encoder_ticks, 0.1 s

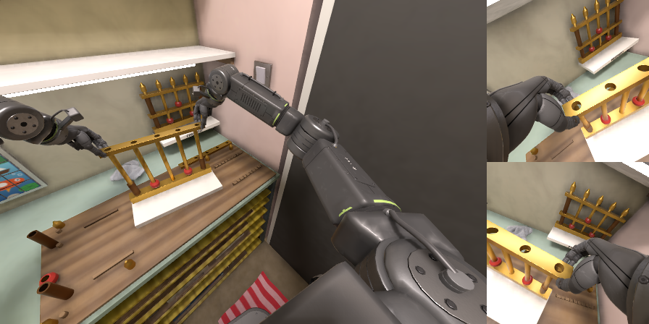R joints 86 31 -64 66 74 -70 32, 688 -148 293, -5 31 -95, 99 10 -2, 27, tips 13 20 104, 20 59 105, 6 60 105, -9 36 47, -18 36 43. L joints 115 37 -113 81 92 -50 57, 659 156 294, 1 -30 -95, -100 -9 2, 27, tips 13 -20 104, 20 -59 105, 6 -60 105, -9 -36 47, -18 -35 43. Torso joints 734. Base. Camera 130 -38 592, 66 -34 -67, -46 -89 0
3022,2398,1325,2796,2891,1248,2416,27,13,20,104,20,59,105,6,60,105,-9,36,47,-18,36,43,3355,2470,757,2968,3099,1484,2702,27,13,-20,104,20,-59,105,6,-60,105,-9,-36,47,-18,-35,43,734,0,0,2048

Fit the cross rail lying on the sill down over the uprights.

3035,2367,1311,2744,2887,1268,2406,12,14,40,98,19,49,103,5,51,102,-9,36,47,-18,36,43,3333,2457,765,2912,3119,1500,2648,12,14,-39,98,19,-49,102,5,-51,102,-9,-36,47,-18,-36,43,735,0,0,2048
